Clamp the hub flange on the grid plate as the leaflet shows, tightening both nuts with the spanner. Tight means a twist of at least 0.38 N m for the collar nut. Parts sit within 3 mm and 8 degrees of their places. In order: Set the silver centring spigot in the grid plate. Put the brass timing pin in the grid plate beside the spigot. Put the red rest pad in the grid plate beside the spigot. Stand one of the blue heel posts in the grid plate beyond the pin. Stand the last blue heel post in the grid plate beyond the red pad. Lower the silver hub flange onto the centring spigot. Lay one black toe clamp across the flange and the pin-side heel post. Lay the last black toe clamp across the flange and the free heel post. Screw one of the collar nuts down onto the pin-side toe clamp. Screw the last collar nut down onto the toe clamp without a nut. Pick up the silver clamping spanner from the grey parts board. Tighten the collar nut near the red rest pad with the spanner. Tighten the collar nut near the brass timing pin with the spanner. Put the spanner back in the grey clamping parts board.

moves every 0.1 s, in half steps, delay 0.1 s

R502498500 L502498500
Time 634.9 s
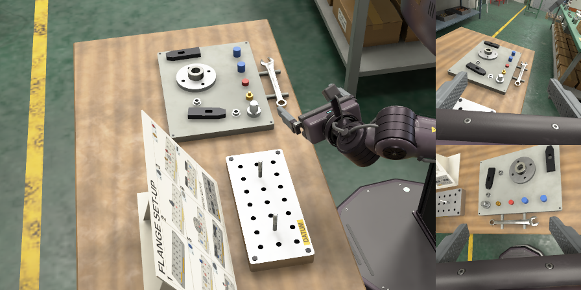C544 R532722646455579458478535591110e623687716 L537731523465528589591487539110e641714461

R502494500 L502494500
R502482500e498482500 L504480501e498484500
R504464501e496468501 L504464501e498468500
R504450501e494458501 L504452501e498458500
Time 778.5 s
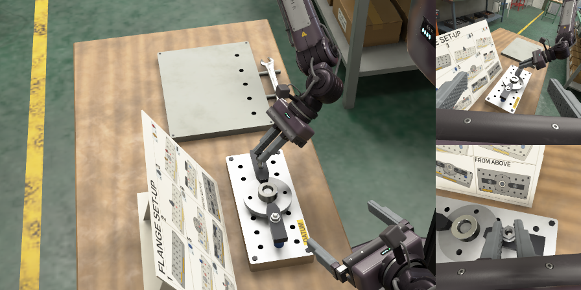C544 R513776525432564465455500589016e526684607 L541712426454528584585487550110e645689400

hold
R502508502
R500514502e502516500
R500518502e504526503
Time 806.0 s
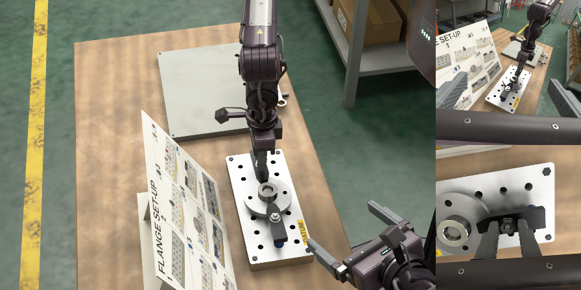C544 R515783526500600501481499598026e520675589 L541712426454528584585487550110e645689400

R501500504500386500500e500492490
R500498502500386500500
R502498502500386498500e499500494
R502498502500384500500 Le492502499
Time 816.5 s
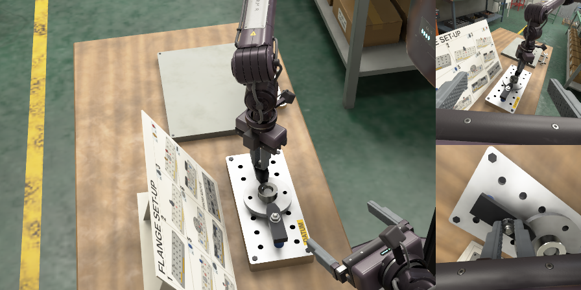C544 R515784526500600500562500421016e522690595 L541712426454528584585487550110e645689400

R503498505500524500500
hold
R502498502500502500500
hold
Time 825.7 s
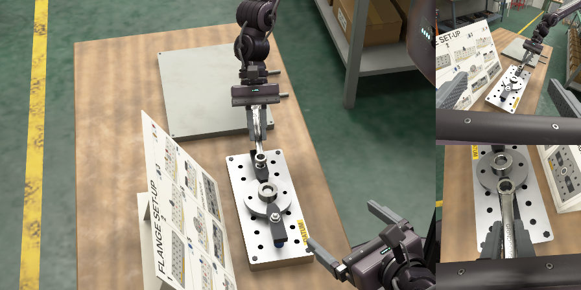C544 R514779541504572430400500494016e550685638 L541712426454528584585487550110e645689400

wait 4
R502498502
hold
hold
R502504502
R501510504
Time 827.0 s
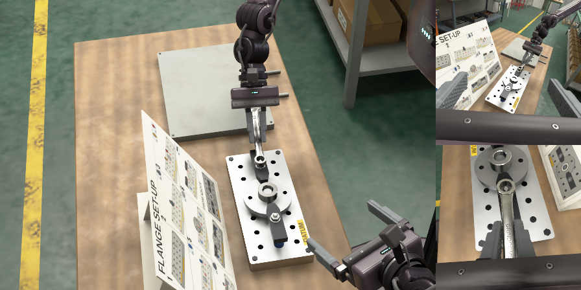C544 R513782541504572430400500494016e549686637 L541712426454528584585487551110e645689400

R500498502
R504498503
R507500505500508500500
R509500506500514500500
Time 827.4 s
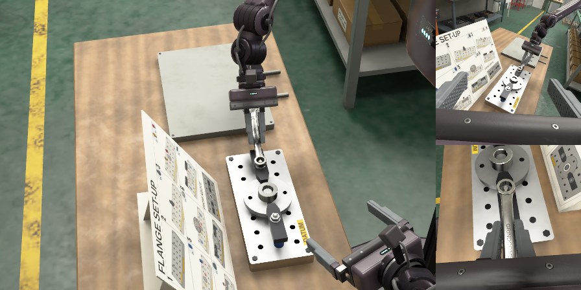C544 R513782541505572431400500493016e549685637 L541712426454528584585487550110e645689400

hold
R500498502
R496500501500492500500
R496500501500486500500
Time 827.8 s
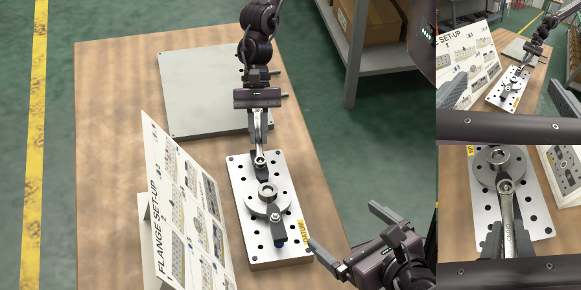C544 R514782541502572431400500497016e549685637 L541712426454528584585487551110e645689400

R500498502500494500500
R506498503500504500500
hold
R504500503
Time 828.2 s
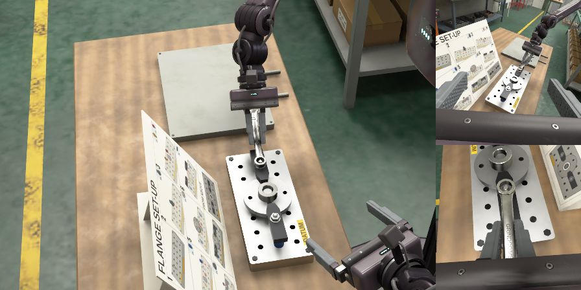C544 R514782541504572431400500495016e549685637 L541712426454528584585487550110e645689400

R502500502500500500500
hold
hold
hold
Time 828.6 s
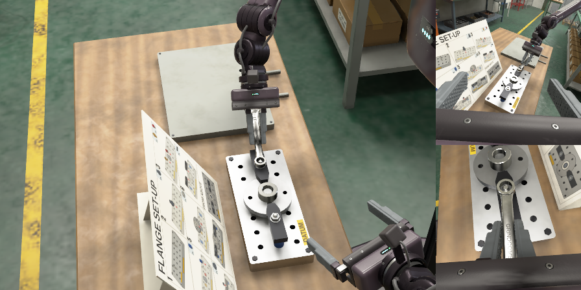C544 R514782541504572431400500495016e549685637 L541712426454528584585487550110e645689400

R502502502
R504504503500502500500
R508502501500510500500
R514500502502522500500
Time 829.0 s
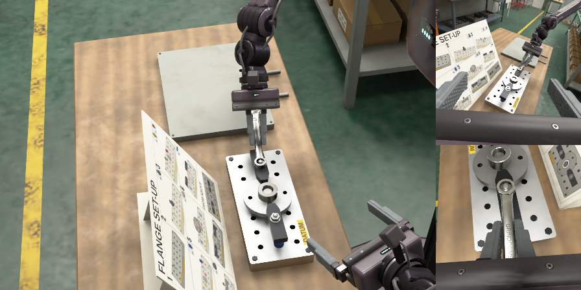C544 R514783541501572430400500498016e550685638 L541712426454528584585487550110e645689400

R518498501502530500500
R520498501500534500500
R522498500500536500500
R523498496500540500500
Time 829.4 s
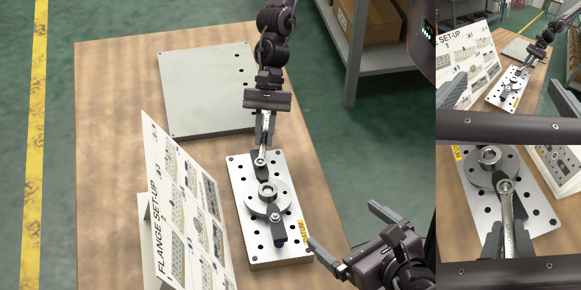C544 R517783541485572432402499520016e553685640 L541712426454528584585487550110e645689400

R525498494500544498500
R526498490498546498500
R524498488498546498500
R525498486498548498500
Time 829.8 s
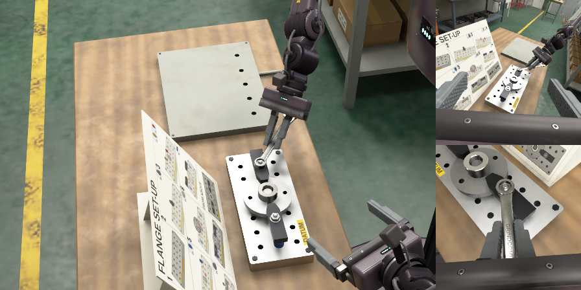C544 R522783539461572443417498555016e554688640 L541712426454528584585487551110e645689400

R523498484498548498500
R521498481496548497500
R520498479496548497500e462558449
R516496478496546499500
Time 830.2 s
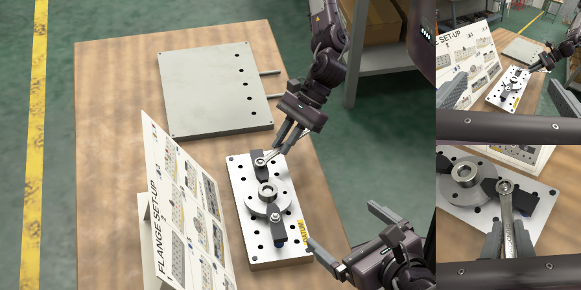C544 R526783536445572458437498578017e550695636 L541712426454528584585487550110e645689400

R513496480496542499500
R512496480496538499500
R509496481496536499500
R509496483496532499500
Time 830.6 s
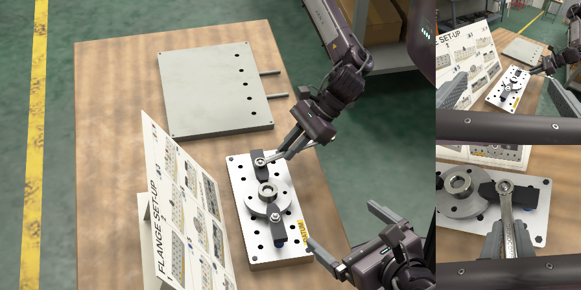C544 R528783532435572475461498592017e543709621 L541712426454528584585487550110e645689400

R506498489496520499500
R505498493
hold
hold
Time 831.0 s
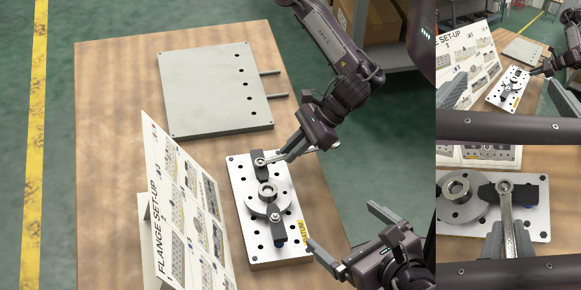C544 R529783531434572480470499596017e538716608 L541712426454528584585487550110e645689400

R500496502498494500500
R499496506498482500500e539474592
R501496508498484502500
hold
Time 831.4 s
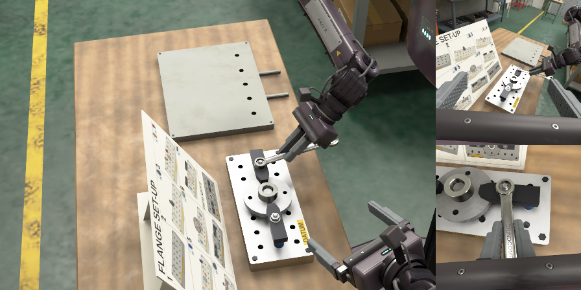C544 R528783532436572474462499593016e544712620 L541712426454528584585487551110e645690400

R502492500
R502486498
R504480501
R504476501
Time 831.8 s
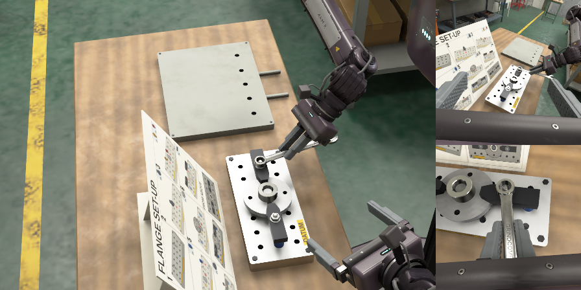C544 R528781532436572474462500592016e543712620 L541712426454528584585487550110e645690400

R502482502
hold
hold
hold
hold
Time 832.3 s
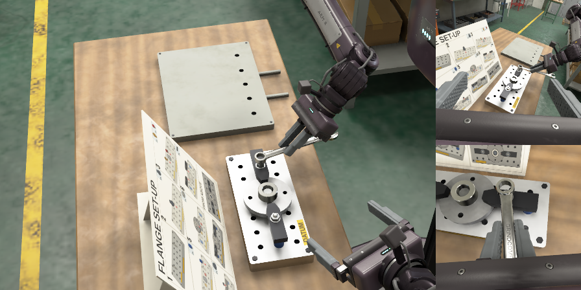C544 R528779532436572474462500592016e543711621 L541712426454528584585487550110e645690400

hold
R506498503
hold
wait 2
R504486501
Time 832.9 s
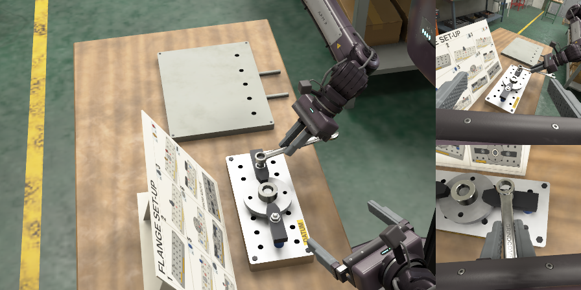C544 R528779532436572474462500592016e543711620 L541712426454528584585487550110e645690400

R503476494500498500500
R504478478500490498500
R505484460498480500500
R508490442498470500500e526500529
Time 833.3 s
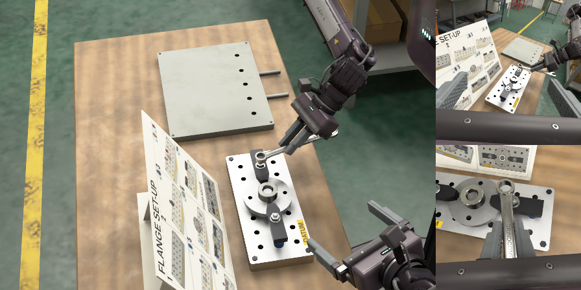C544 R528775527438572469455500589016e544709623 L541712426454528584585487550110e645690400

R510494429500462500500e533518522
R509500420500456500500e524524504
R508502414498452500500
R509506422500458498500
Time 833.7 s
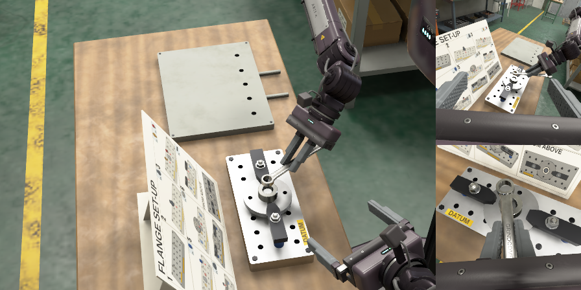C544 R529774509450571451429499571016e548713623 L541712426454528584585487551110e645689400

R508510440500466498500
R505514460500478498500
R503518482500488500500
R505516497
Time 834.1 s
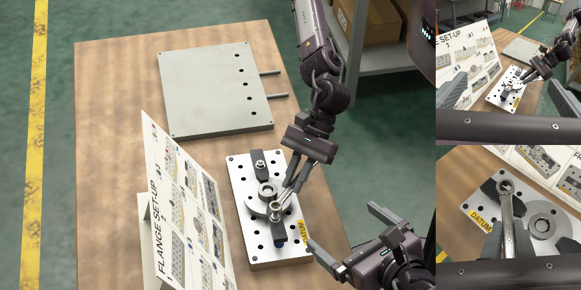C544 R529778499460572444418499557016e545716618 L541712426454528584585487550110e645689400

R504508503
R502500502
hold
hold
hold
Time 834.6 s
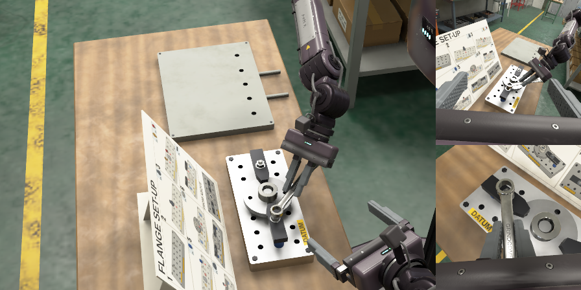C544 R529779499460572443418499557016e545717618 L541712426454528584585487550110e645689400

hold
hold
R500498502
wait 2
R501500504
R501506504500502498500
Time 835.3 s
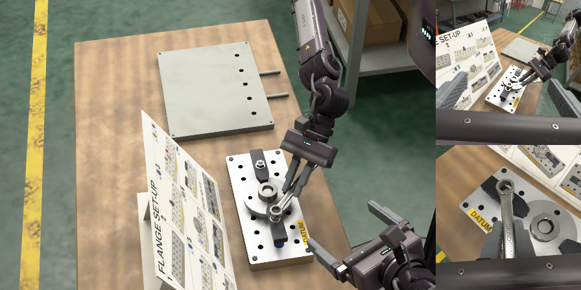C544 R529779499460572443418499557016e545717618 L541712426454528584585487550110e645689400

R503512505
R504512503502502498500
R502508502
R500504502500496500500
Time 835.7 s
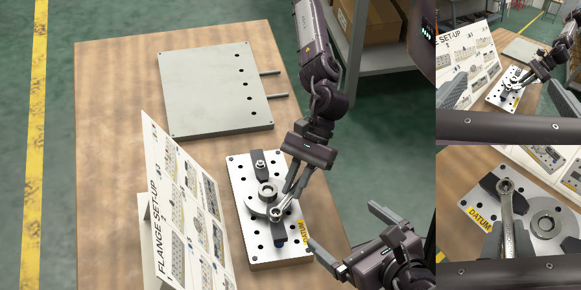C544 R529781499460573445419500558016e545718617 L541712426454528584585487550110e645689400

R499502504500492500500
hold
hold
R508498501500508500500
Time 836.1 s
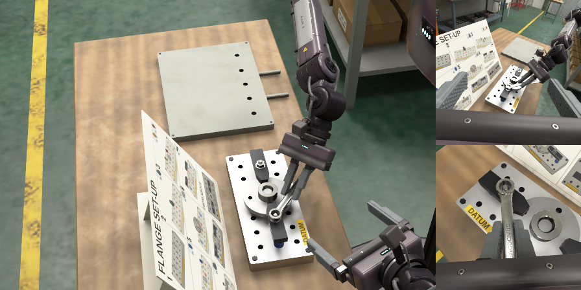C544 R529782499462573443417500555016e545717617 L541712426454528584585487550110e645689400

R510500502500514500500
hold
R501500504
R497500506500492498500
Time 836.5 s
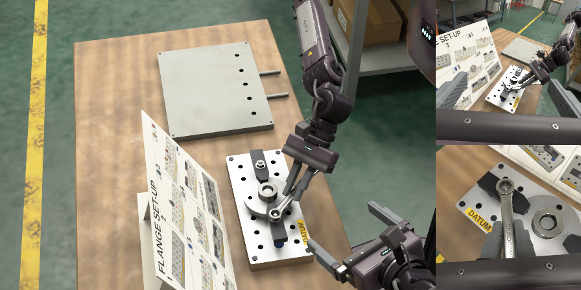C544 R529782498458573446421500561016e546719616 L541712426454528584585487550110e645689400

R497500506500488498500
R501500504500494500500
R506500503500504500500
hold
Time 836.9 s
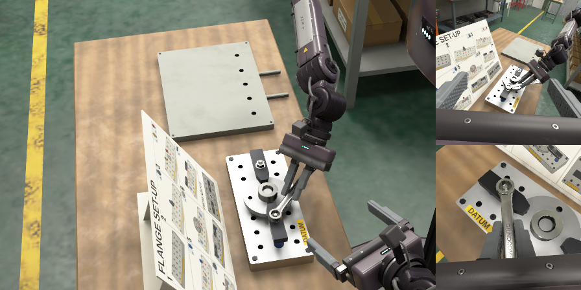C544 R529782499461573444418500557016e546718617 L541712426454528584585487550110e645689400

hold
hold
R501504504
R504506503500502500500
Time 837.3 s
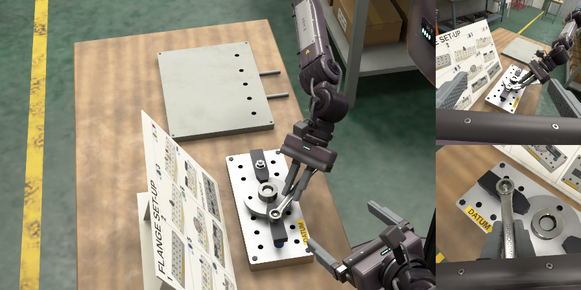C544 R529782499460573444419500558016e546718617 L541712426454528584585487550110e645689400

R506502499500512500500
R511500496500520500500
R513500492500528500500
R514498490500534500500
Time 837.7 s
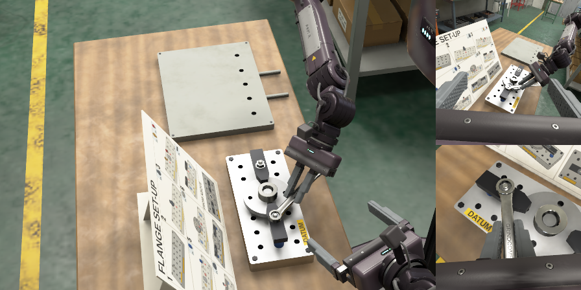C544 R530783498454573449425500567016e546720614 L541712426454528584585487551110e645689400

R514498486500538498500
R517500485500542498500
R515500482500546498500
R513500480500548498500
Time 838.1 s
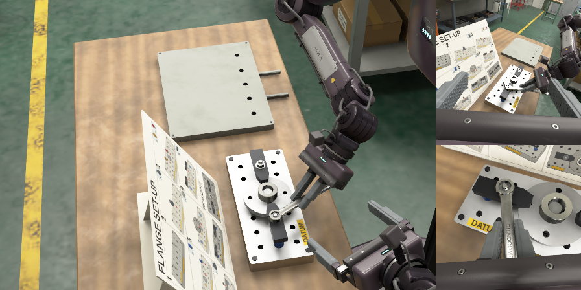C544 R534783494439573467452499588017e539724593 L541712426454528584585487551110e645689400

R512500478500550498500
R510500477498550498500
R508500477498550498500
R506500477498550498500
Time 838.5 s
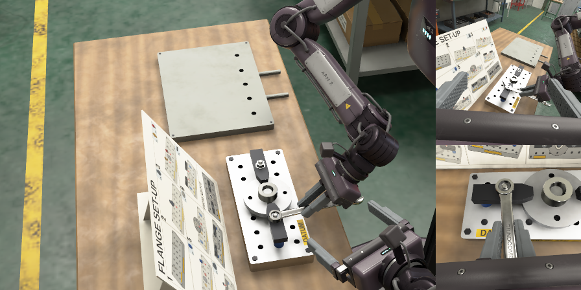C544 R535783489432573488481499598017e537724575 L541712426454528584585487550110e645689400

R502500476498548500500
R500498478498546500500
R497498479498544498500
R497498479498542500500
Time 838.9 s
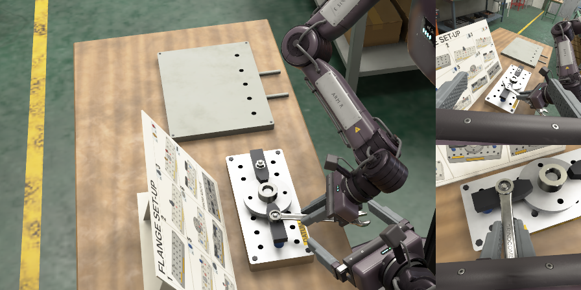C544 R536783484433573513518499598017e544727557 L541712426454528584585487550110e645689400

R497498483498538500500
R496498485498532500500
R497498491498522500500
hold
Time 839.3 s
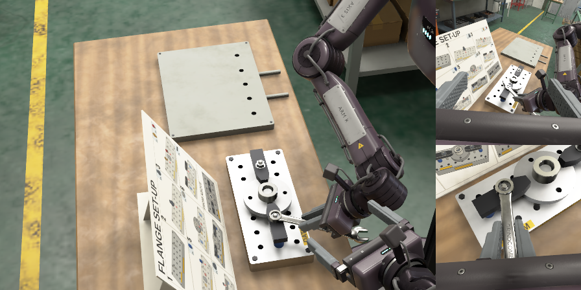C544 R535783481436573525535499594017e548728550 L541712426454528584585487550110e645689400

hold
R501498504498494500500
R503498509498484500500e485498516
R503498509
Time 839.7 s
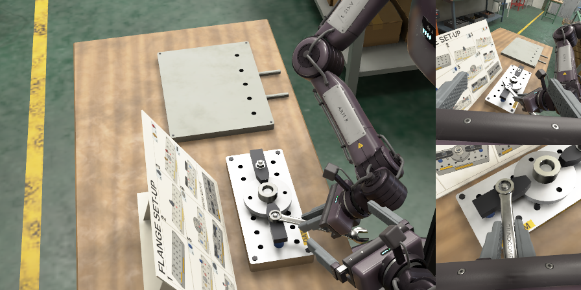C544 R535783482435573521530500595017e546728552 L541713426454528584585487550110e645689400

R501496506500494500500
R501492504
R502486502
R502478502
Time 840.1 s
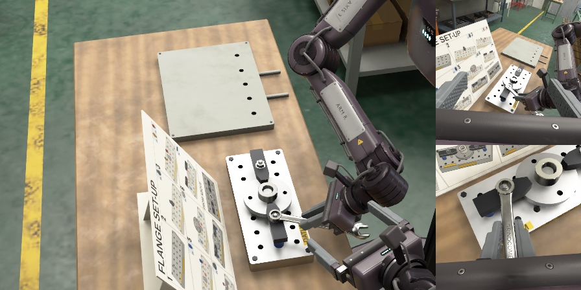C544 R535782482434573519528500596016e545727553 L541712426454528584585487550110e645689400

R502474502
R502482502
hold
hold
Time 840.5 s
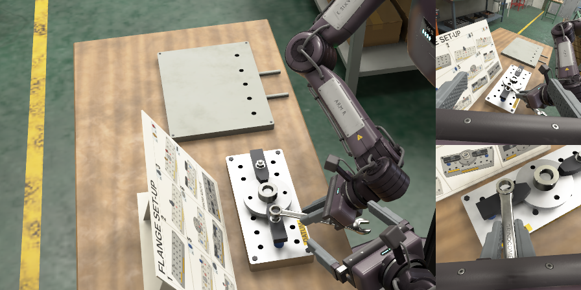C544 R535779482434573519528500596016e544726553 L541712426454528584585487550110e645689400

R501486506
R500474512498496500500e489496518
R497478530500486500500e478496545
R495488554500476500500e466490567
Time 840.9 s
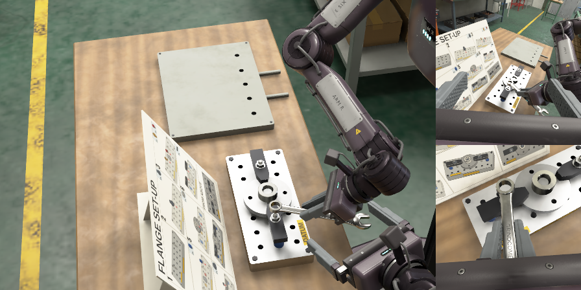C544 R535775484434573517525500597016e542725555 L541712425454528584585487550110e645689400

R492494574500466500500e457480590
R490498585500460500500e458470608
R490502594500456500500e463458624
R492502596500454500500e472446631
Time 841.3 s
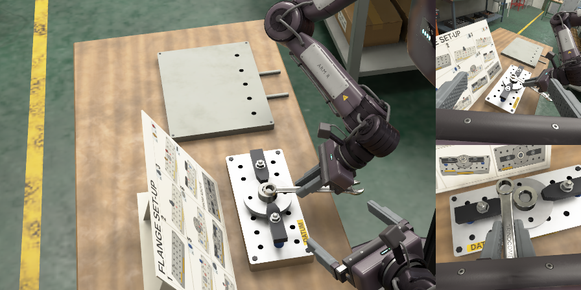C544 R533775503432573495493500600016e531717581 L541712426454528584585487550110e645689400

R494502598500452500500e483432635
R494502596502452500500e496418633
R496504595502456500500
R499506591500458498500e539426630
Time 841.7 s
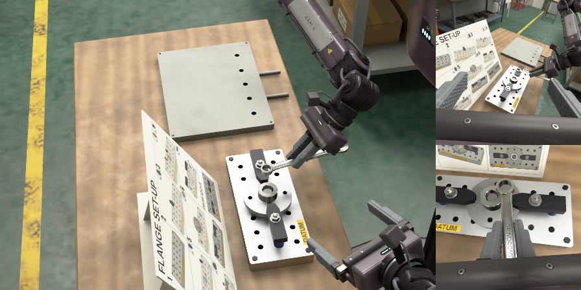C544 R531775521436573475462499593016e529703603 L541712426454528584585487550110e645689400

R501508591500458498500e578438651
R503508594500456500500
R501508589498458500500
R502510584498460498500
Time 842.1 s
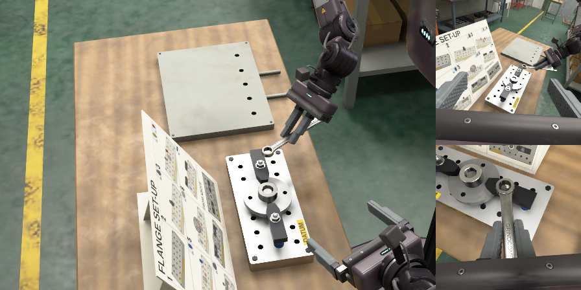C544 R531777541448573456434499575016e544687633 L541712426454528584585487550110e645689400

R500512583498460498500e643462581
R499514591500456498500e620462548 Le494502499
R497516601502454500500e581458524
R497516605502452500500e547464510
